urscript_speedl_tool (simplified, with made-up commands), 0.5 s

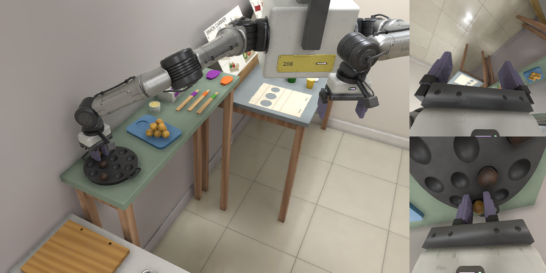R -361 826 918, 0 100 0, -59 0 -81, 24. L 363 563 794, 0 100 0, -100 0 -2, 94. Base. Camera 1793, 0 63 77, 100 0 0

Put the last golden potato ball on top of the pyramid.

right: speedl(in_tool([0.023, -0.063, -0.082, 0.00, 0.00, 0.00]), a=5)
right: rq_move(193)
left: speedl(in_tool([0.000, 0.000, 0.000, 0.00, 0.00, 0.00]), a=5)
left: rq_move(0)
set_base([0.000, 0.000, 0.000])
